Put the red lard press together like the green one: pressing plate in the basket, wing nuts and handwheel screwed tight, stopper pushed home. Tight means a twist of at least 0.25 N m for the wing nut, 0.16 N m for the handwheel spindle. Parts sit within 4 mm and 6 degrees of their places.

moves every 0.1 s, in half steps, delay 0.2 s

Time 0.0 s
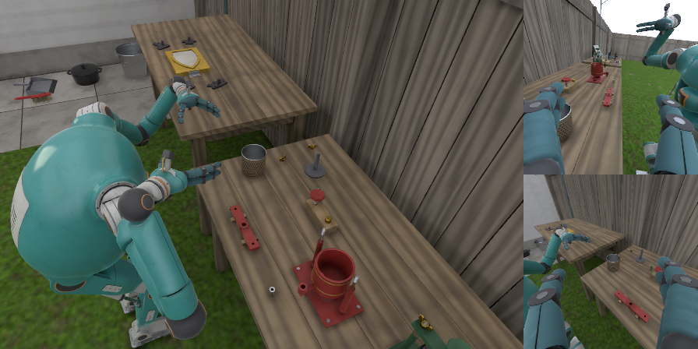C545 R461664418534529589594497466126t500425646i512574647m488574647e466709335 L449702527550507413414494450126t500575645i512426647m488426647e374753558

hold
R500494500 L500494500
R499482499e496482496 L500482500e493478504
R497466497e488470492 L499466499501500499500e487460507
R497452497501500499500e480456486 L499452499e487448507
R490438493503500494500e483444486 L499444499e492442509
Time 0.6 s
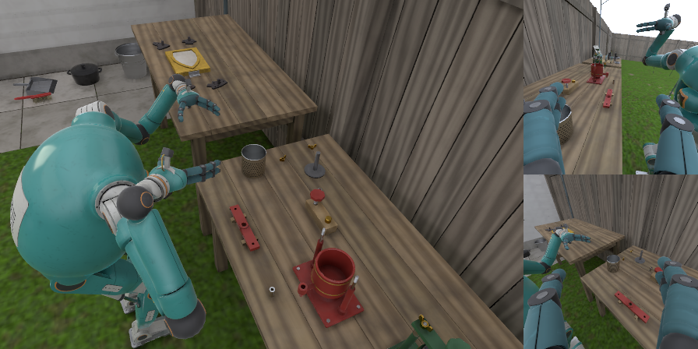C545 R461661418534529590594496466126t500425646i512574647m488574647e466707335 L449699527550507413414495450126t500575645i512426647m488426647e374752559

R483430489504500493500e490440490 L499442499501500499500e495442506
R478434488505500491500e493448496 L499452501e493448499
R477438487507500490500e493452496 L499458501e490450496
R476438485505500489500e491452495 L500460500e489450495
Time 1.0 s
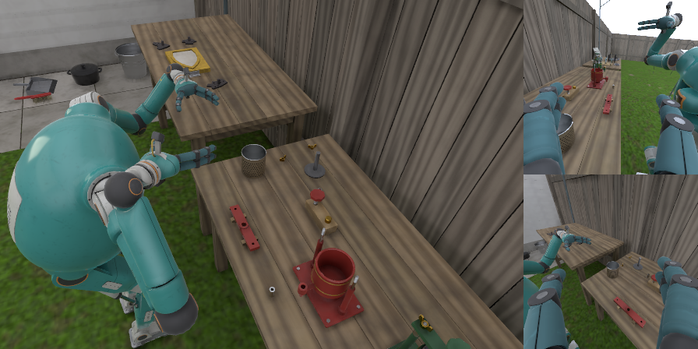C545 R457645416535525590594493466126t500425646i512574647m488574647e462693332 L448686527550507414414496450126t500575645i512426647m488426647e372737560

R470434483505500489500e491448495 L499458499e490448493
R465430481508500488500e489446495 L500458500e488446492
R460426479508500486500e486444492 L500460500e487444490
R457430476508500486500e484446491 L501466501e483446489
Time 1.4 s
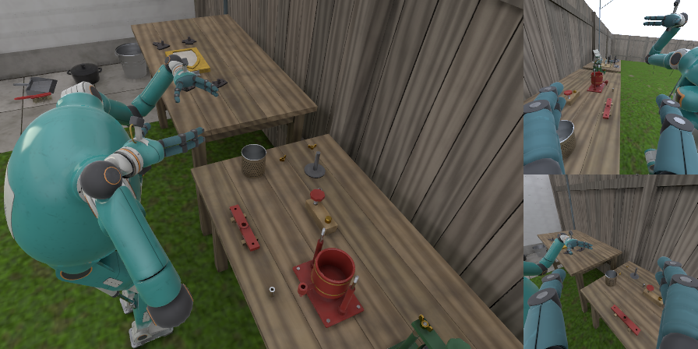C545 R452632413537519591593487465126t500425646i512574647m488574647e461685331 L448678527550507414414496450126t500575645i512426647m488426647e370728560

R463444478507500487500e481462493 L501478501499500501500e480450486
R477470487504500493500e486482495 L504496501497500503500e481466488
L504508501
hold
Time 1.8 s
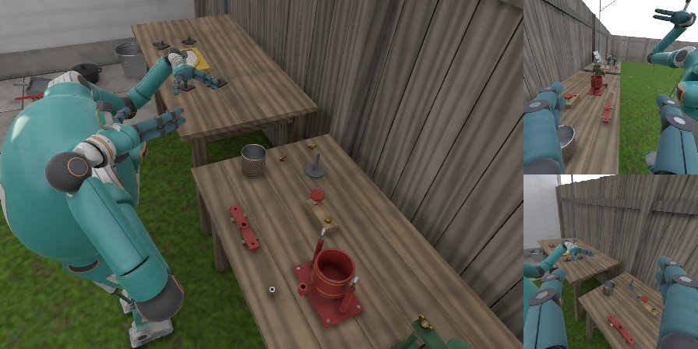C545 R443618409538510592591479465126t500425646i512574647m488574647e456673329 L448671527550507413413495450126t500575645i512426647m488426647e366715557

hold
hold
hold
L500498500501500501500
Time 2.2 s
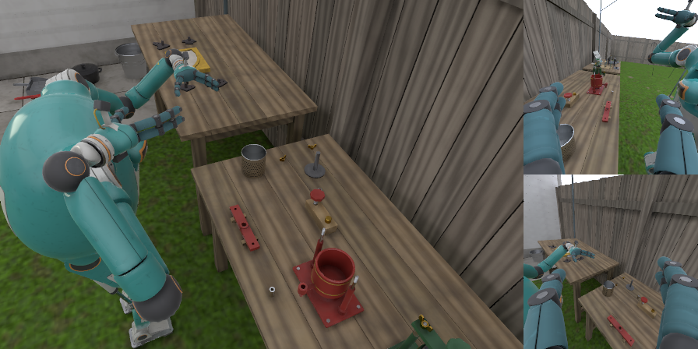C545 R443619409538510592591479465126t500425646i512574647m488574647e456673329 L449673527550507413414494450126t500575645i512426647m488426647e365715556

R500498500 L501500499503500503500
L504504496506500505500
L508508491510498510500e495482517
L512514490515498514500e492472526
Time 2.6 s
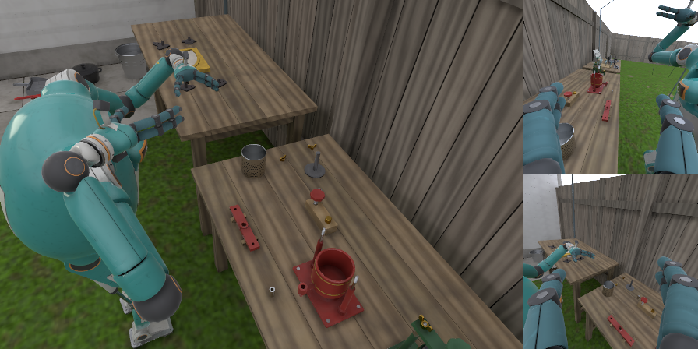C545 R443619409538510592591479465126t500425646i512574647m488574647e456673329 L449674527549510414414493450126t500575645i512426647m488426647e366714557

L512520490517496516500e491466530
L514528491522494521500e490460534
L514536494526492522500e487452537
L511542500529490525500e484444540
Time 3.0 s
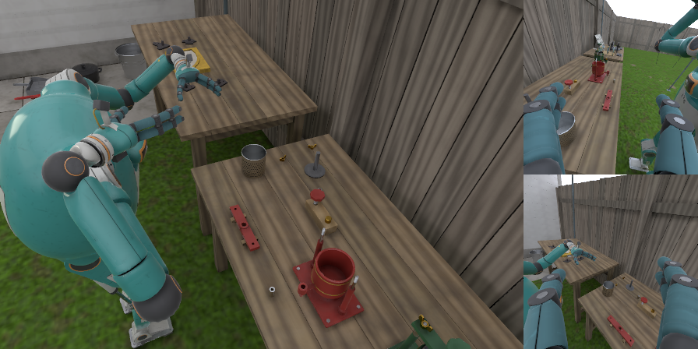C545 R443619409538510592591479465126t500425646i512574647m488574647e456673329 L452679525550527417416490446126t500575645i512426647m488426647e364707563

L506548508532486527500e481436540
L502558518535484530500e477428539
L497562533536480529500e473420538
L489564547539478529500e467416535
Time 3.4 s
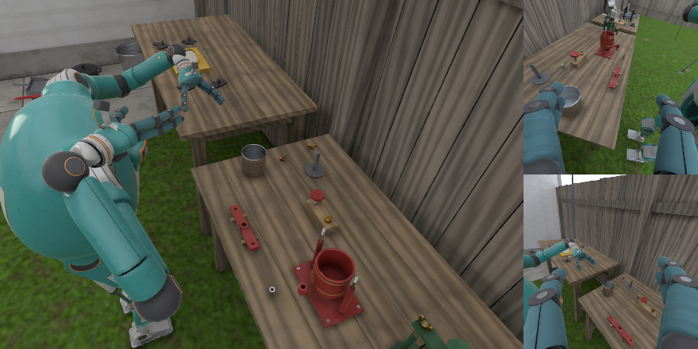C545 R443618409538510592591479465126t500425646i512574647m488574647e456673329 L454690527548555432424488436126t500575645i512426647m488426647e360694572

L478566559539474529500e464412529
L468562575540472527500e458408524
L456560590540470524500e451406517
L444554601539466523500e447406510
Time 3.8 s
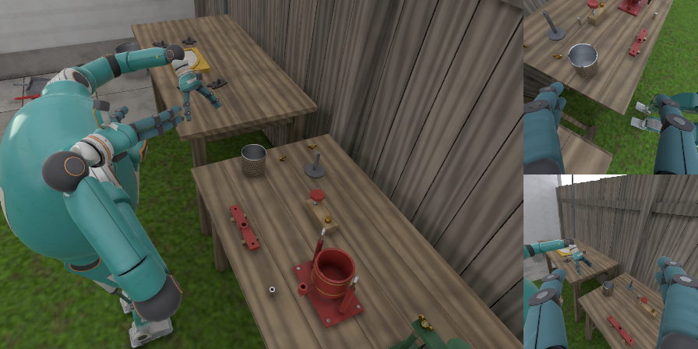C545 R443618409538510592591479465126t500425646i512574647m488574647e456673329 L450704538545578457437494423126t500575645i512426647m488426647e355680577

L431544608537464522500e443408502
L419534613535464519500e442410492
L406524615534464516500e439410483
L396516611533464515500e436418478
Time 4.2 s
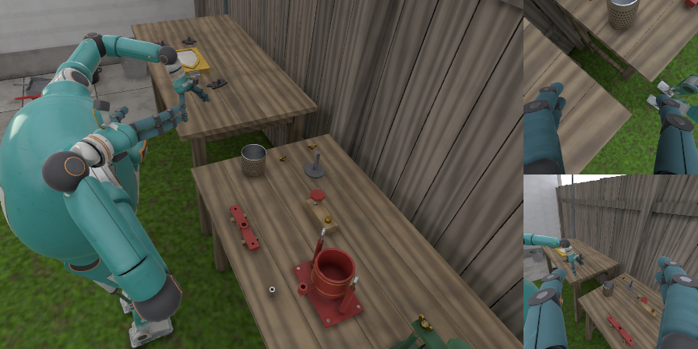C545 R443618409538510592591479465126t500425646i512574647m488574647e456673329 L435716564536593496461511409126t500575645i512426647m488426647e340655579

L390510602527464512500e437428471
L385500595524464509500e437436465
L382494584523464508500
L382494570519466507500
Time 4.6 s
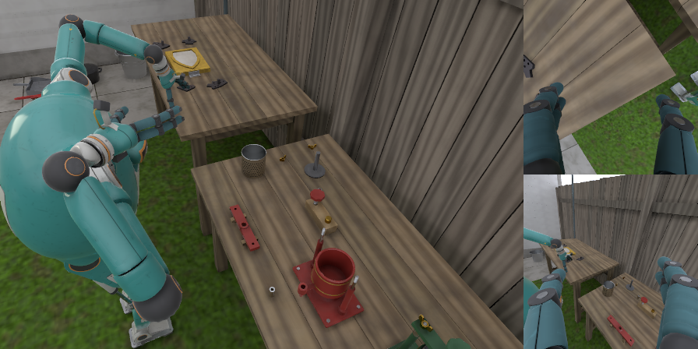C545 R443618409538510592591479465126t500425646i512574647m488574647e456673329 L412718588526593525485529406126t500575645i512426647m488426647e326639573

L389492557516470504500e445456456
L394490546513472504500e449468458
L403490535511474502500e453474459
L410494525510476501500e462476462
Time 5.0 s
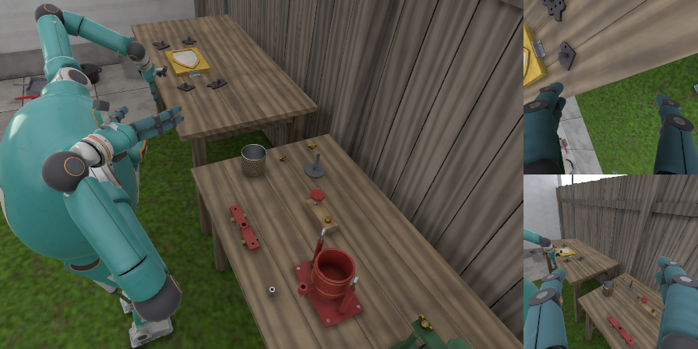C545 R443618409538510592591479465126t500425646i512574647m488574647e456673329 L391716601517590540503540408126t500575645i512426647m488426647e317630566

L426494518508480500500e466482466
L440496512506484500500e472486471
L455498507503488500500e480490478
L468498505503490500500
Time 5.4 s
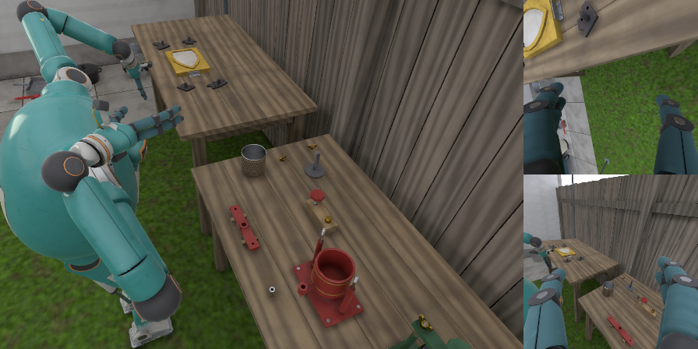C545 R443618409538510592591479465126t500425646i512574647m488574647e456673329 L371715607508587548519546413126t500575645i512426647m488426647e306625557

L483498503
hold
L499500499
hold
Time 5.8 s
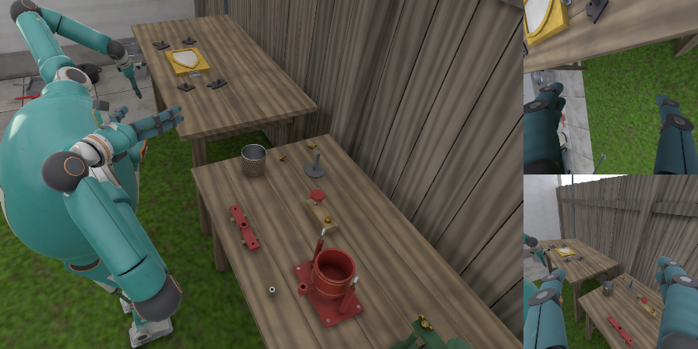C545 R443618409538510592591479465126t500425646i512574647m488574647e456673329 L366714608506586550523547415126t500575645i512426647m488426647e304624554

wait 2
B501498499
B503495496
B504491494
B506487492
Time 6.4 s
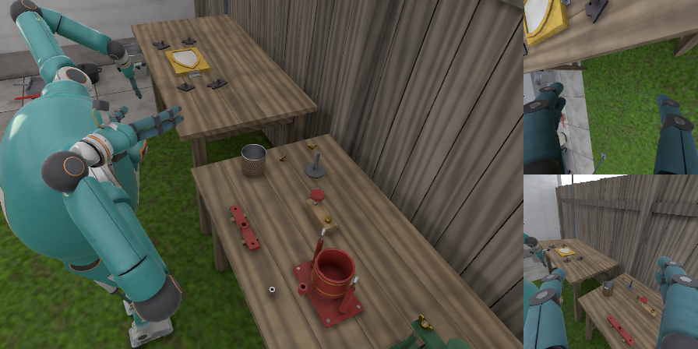C545 R443618408538510592591479464126t500425646i512574647m488574647e457673328 L368715607507587550523547415126t500575645i512426647m488426647e306623554

B508483489
B509480487
B511477485
B512475483
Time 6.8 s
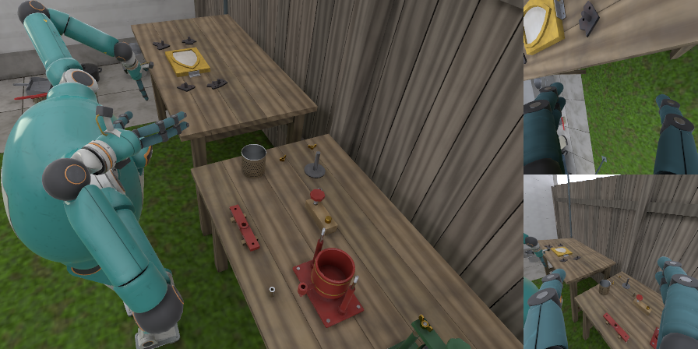C545 R448618402541510591590479462126t500425646i512574647m488574647e458673323 L377714604508587550521547414126t500575645i512426647m488426647e312623553

B513472481
B514469480
B515467479
B516465477
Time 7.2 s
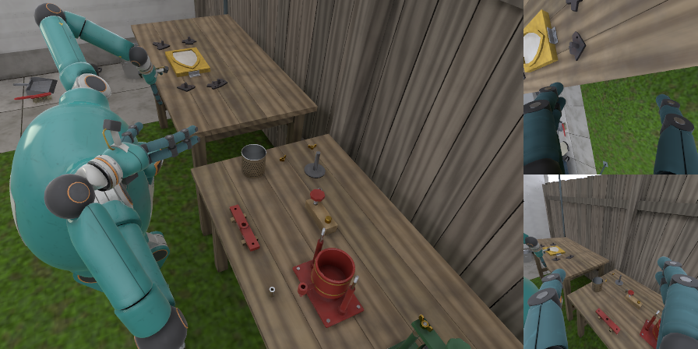C545 R457618389546510588588479456126t500425646i512574647m488574647e463673309 L398715594511587549515547413126t500575645i512426647m488426647e332623547

B517464476
B518462475
B518461475
B518461474
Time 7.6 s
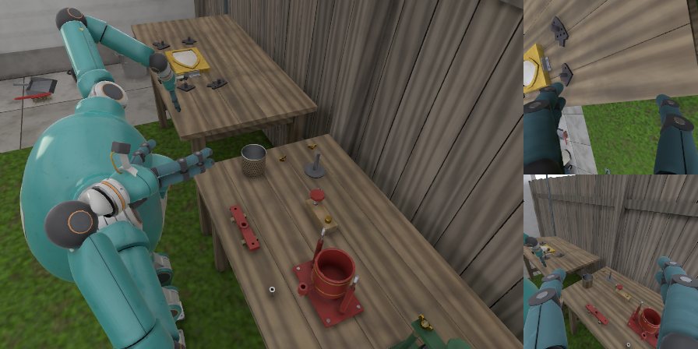C545 R467618373552510585584479450126t500425646i512574647m488574647e467673292 L423714581514587548509547412126t500575645i512426647m488426647e353623539

B518461474
B518461474
B518461474
B518461475
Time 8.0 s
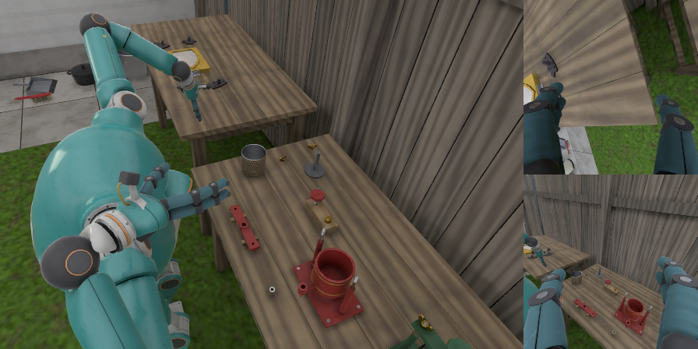C545 R476618354559510580580479444126t500425646i512574647m488574647e470673274 L449714566518587547502547412126t500575645i512426647m488426647e376623529

B517463476
B516464477
B515466478
B515468479
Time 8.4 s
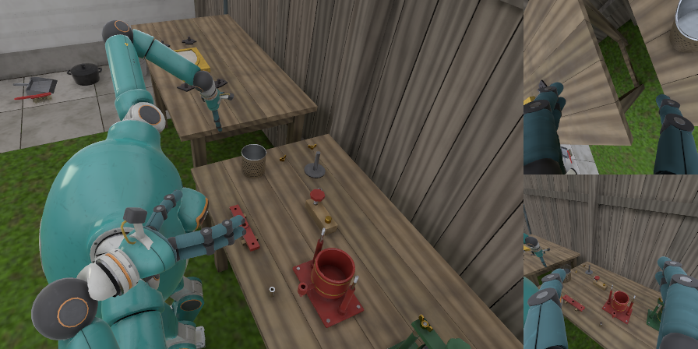C545 R484618335565510576576479438126t500425646i512574647m488574647e471673256 L472714548521586545496547412126t500575645i512426647m488426647e396623517

B514471480
B512474482
B511476485
B510479487
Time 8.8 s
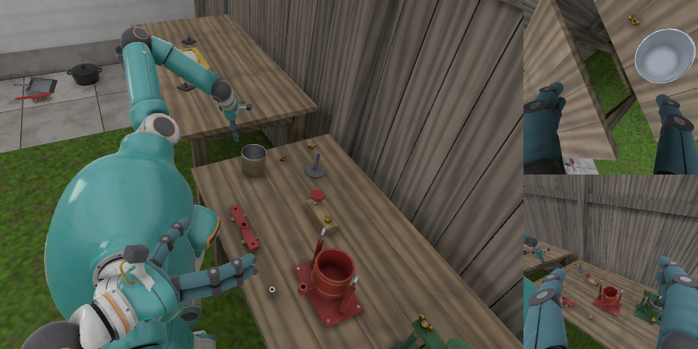C545 R488618320569510572572479434126t500425646i512574647m488574647e471673242 L490714534524586544490547412126t500575645i512426647m488426647e412623507

B508483488
B507486490
B505489493
B503493496
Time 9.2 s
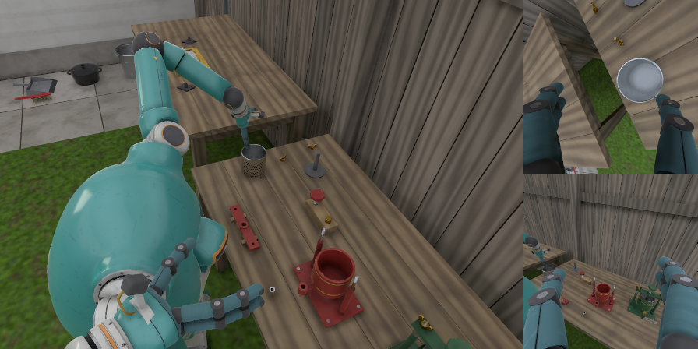C545 R491619312571510569570479431126t500425646i512574647m488574647e471673235 L499714525525586543488547413126t500575645i512426647m488426647e420623502

hold
hold
hold
hold
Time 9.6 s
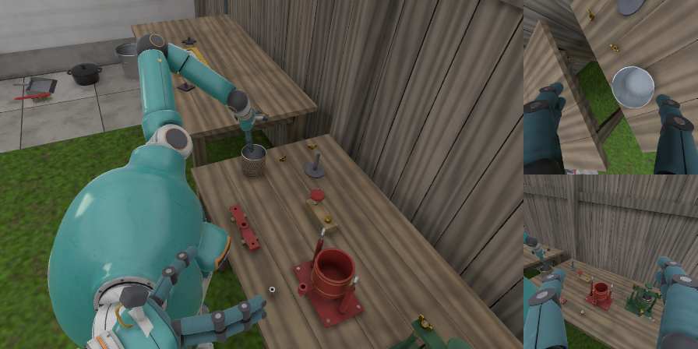C545 R491618309572510569569479431126t500425646i512574647m488574647e471673231 L502714522526586543487547413126t500575645i512426647m488426647e423623499

hold
hold
hold
hold
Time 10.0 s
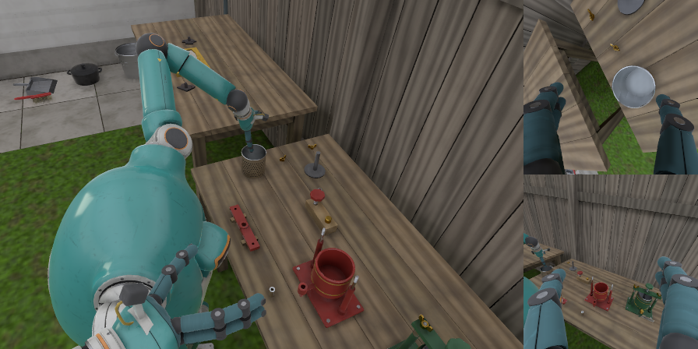C545 R491618309572510569569479431126t500425646i512574647m488574647e471673231 L502714522526586543487547413126t500575645i512426647m488426647e423623499

L501504501494500503500t500495500i500505500m500505500
L503508500487500507500
L506516500478502515500t500495500i500505500m500505500
L508524500468502519500t500496500i500504500m500504500
L511532500458502524500t500497501i500503501m500503501
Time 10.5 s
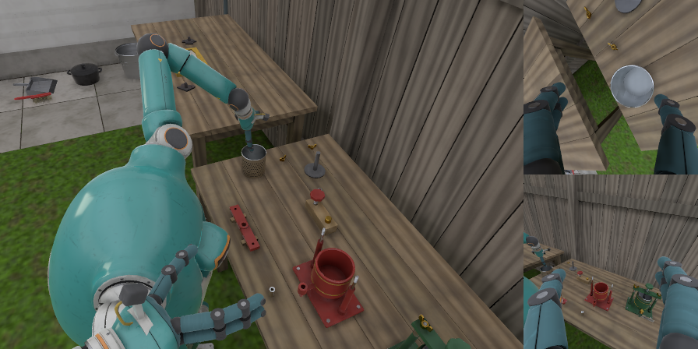C545 R491618309572510569569479431126t500425646i512574647m488574647e471673231 L502715522524589539486543411124t500571646i512430647m488430647e424624499

L514538500456502527500t500485504i500512503m500512503
L513540498462502522500t500499501i500502501m500502501
L508538497472502515500t500489502i500509501m500509501
L503530497485500508500t500506497i500495498m500495498
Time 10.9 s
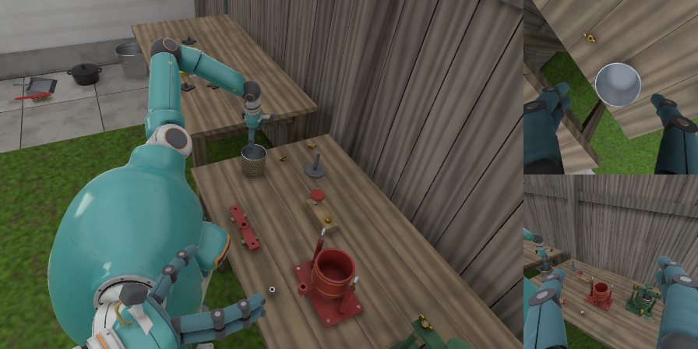C545 R491618309572510569569479431126t500425646i512574647m488574647e471673231 L503722522507599513479514403114t500566647i512435648m488435648e434629504

L500522500t500497500i500502500m500502500
L500514500t500507497i500494498m500494498
hold
hold
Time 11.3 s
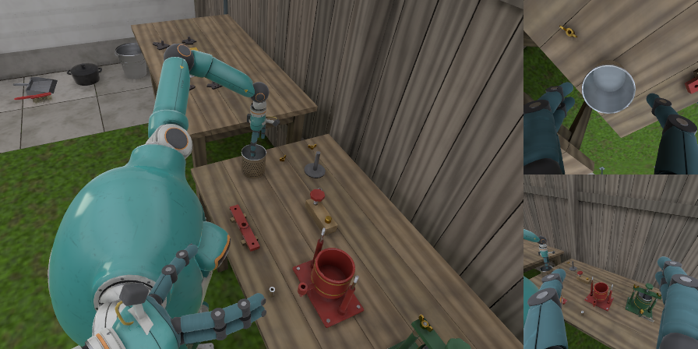C545 R491618309572510569569479431126t500425646i512574647m488574647e471673231 L504729521500600500478500402107t500562647i512438648m488438648e441634506

hold
hold
Lt500501500
hold
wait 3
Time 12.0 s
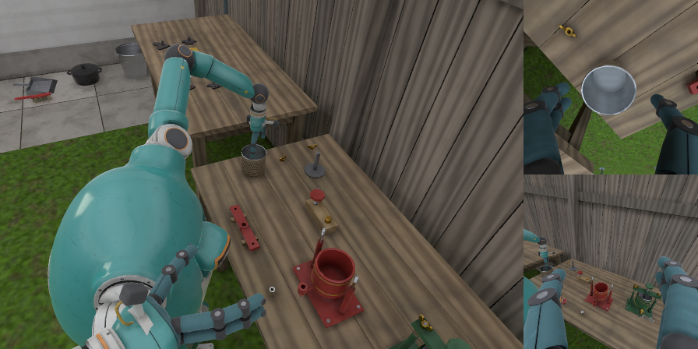C545 R491618309572510569569479431126t500425646i512574647m488574647e471673231 L504729521500600500478500402116t500567645i512434647m488434647e441634506

L494510503
L490520505
L489534506
L489542506501500501500
L493540504
L499528501
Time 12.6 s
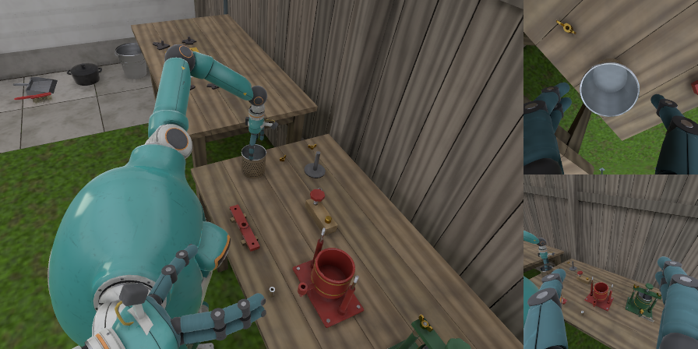C545 R491618309572510569569479431126t500425646i512574647m488574647e471673231 L503733522500600500479500402116t500567645i512434647m488434647e442635506

L500514500
hold
hold
hold
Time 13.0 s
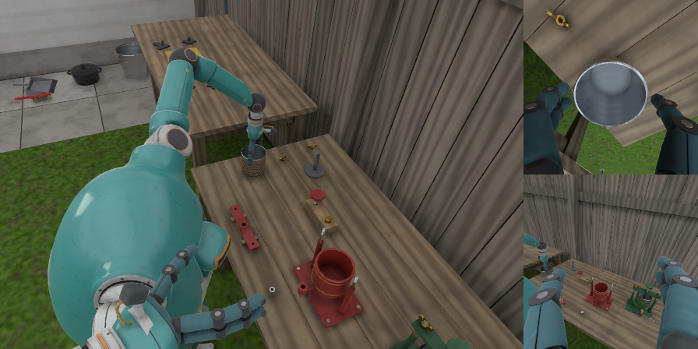C545 R491618309572510569569479431126t500425646i512574647m488574647e471673231 L502740522499600501478500402116t500567645i512434647m488434647e444637507

Lt500494500i500505500m500505500
hold
Li500505500m500505500
Lt500497500i500505500m500505500
Li500505500m500505500
Lt500498500i500505500m500505500
Lt500497500i500505500m500505500
Lt500497500i500505500m500505500
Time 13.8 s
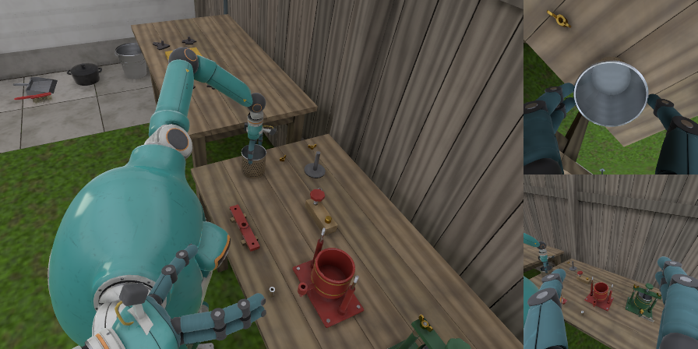C545 R491618309572510569569479431126t500425646i512574647m488574647e471673231 L502740522499600501478500402100t500560645i512443647m488443647e444637507

Lt500496500i500505500m500501500
Lt500498501i500503501m500503501
Lt500491501i500506501m500507501
Lt500486501i500511501m500512501
L501494499t500485501i500512501m500512501
L504480493t500484501i500513500m500514500
L512460476i500513500
L523442450
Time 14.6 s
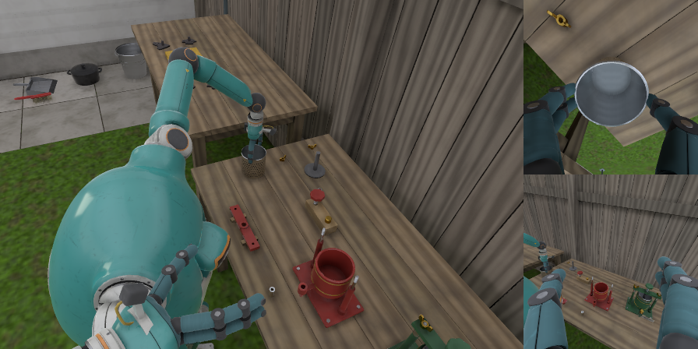C545 R491618309572510569569479431126t500425646i512574647m488574647e471673231 L502739522499600500478500402094t500557646i512446647m488446647e444637507

L532430428t500483500m500512500
L541424412
L547426404
L548428400
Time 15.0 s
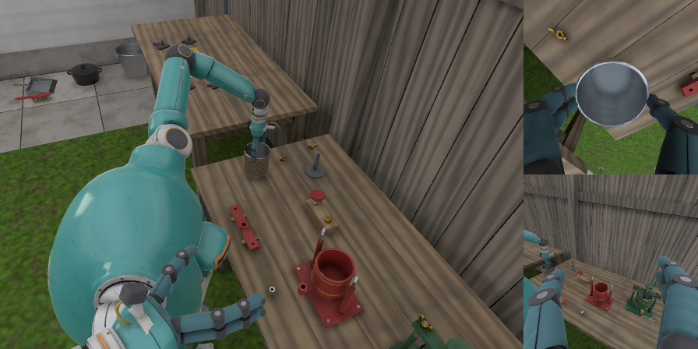C545 R491618309572510569569479431126t500425646i512574647m488574647e471673231 L507726510500600501478501402093t500558646i512447647m488447647e441633506

L548430397
L548432397
L549434395
L549436395e573508495
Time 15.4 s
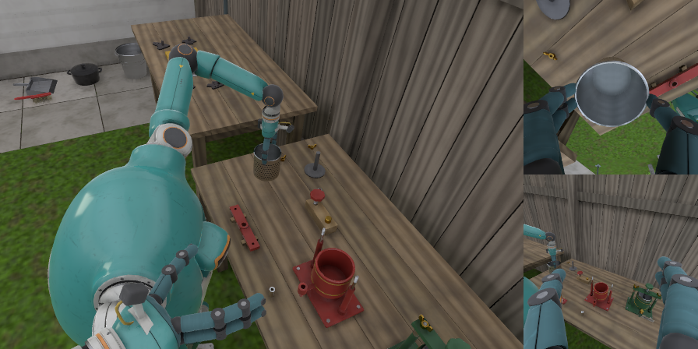C545 R491618309572510569569479431126t500425646i512574647m488574647e471673231 L516712491499600501478501402093t500557645i512447647m488447647e446634506

L551440394
L552440392499500499500
L550446391
L550444391
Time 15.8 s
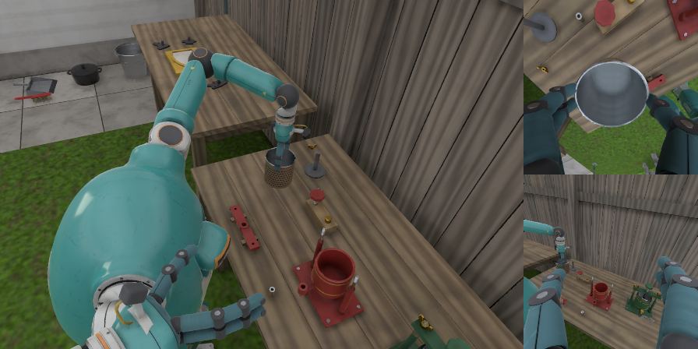C545 R491618309572510569569479431126t500425646i512574647m488574647e471673231 L526698468500600501478501402093t500557645i512447647m488447647e462636505

L552448389
L552452387e606488437
L553456385e600482426
L553458385e594484418
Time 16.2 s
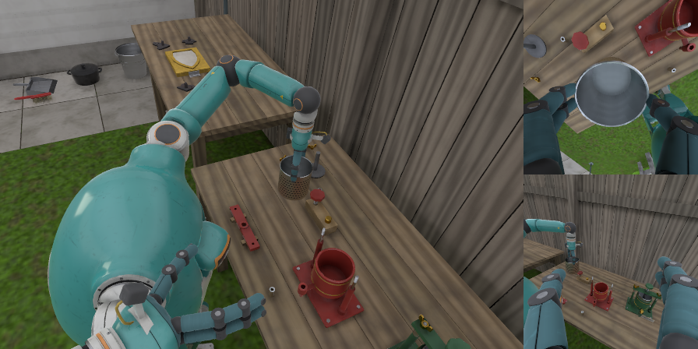C545 R491618309572510569569479431126t500425646i512574647m488574647e471673231 L538686441500600501478501402093t500557645i512447647m488447647e490636492

L555462384e585482410
L555476384e579488401
L556486382e570492396
L554502381e560498392
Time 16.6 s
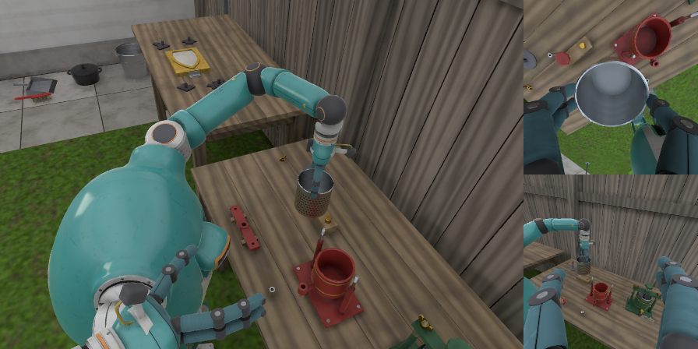C545 R491618309572510569569479431126t500425646i512574647m488574647e471673231 L550678416499600501478501402093t500557645i512447647m488447647e509633472

L550530391e551510399
L544556407499502499500
L532578437
L517580467499500499500
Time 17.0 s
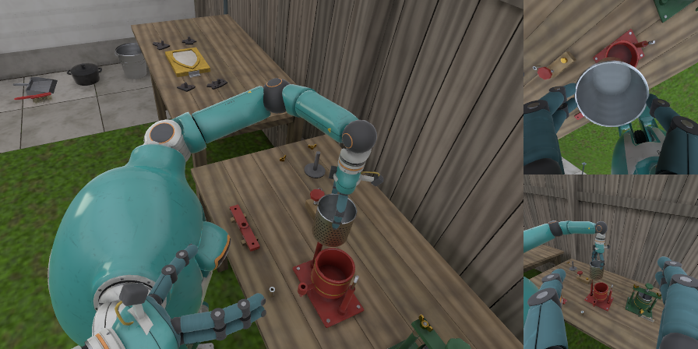C545 R491618309572510569569479431126t500425646i512574647m488574647e471673231 L559679394500600501478501402093t500557645i512447647m488447647e518633454

L507566490
L501546499
L500526500
hold
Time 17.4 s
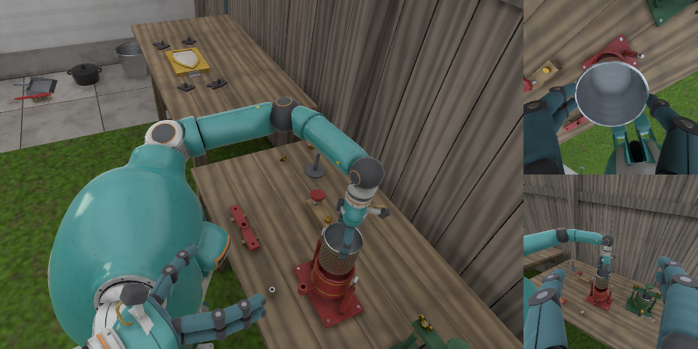C545 R491618309572510569569479431126t500425646i512574647m488574647e471673231 L564696385500600501478501402093t500557645i512447647m488447647e523642447

hold
hold
hold
hold
hold
